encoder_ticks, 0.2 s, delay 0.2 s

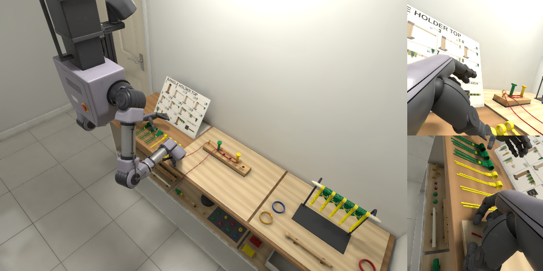R joints -32 19 120 46 -63 -55, 251 -252 806, 0 0 -100, 56 83 0, 17, tips 15 24 108, 23 68 109, 5 44 74, -11 40 66, -27 37 60. L joints -13 -5 97 89 -58 -44, 378 -13 897, 3 -93 -36, -86 15 -48, 96, tips 15 12 123, 26 -105 124, 5 -106 125, -16 -106 122, -40 -102 103. Torso joints 548. Base. Camera -446 -991 2012, 58 43 -69, 65 -76 7
1685,2264,3414,2567,1333,1422,17,15,24,108,23,68,109,5,44,74,-11,40,66,-27,37,60,1899,1992,3153,3063,1391,1545,96,15,12,123,26,-105,124,5,-106,125,-16,-106,122,-40,-102,103,548,0,0,2048

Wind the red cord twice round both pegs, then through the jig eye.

1685,2264,3412,2566,1334,1421,9,16,30,107,23,65,108,5,44,69,-11,40,61,-27,37,55,1898,1992,3153,3062,1391,1545,96,15,12,123,26,-105,124,5,-106,125,-16,-106,122,-40,-102,103,548,0,0,2048
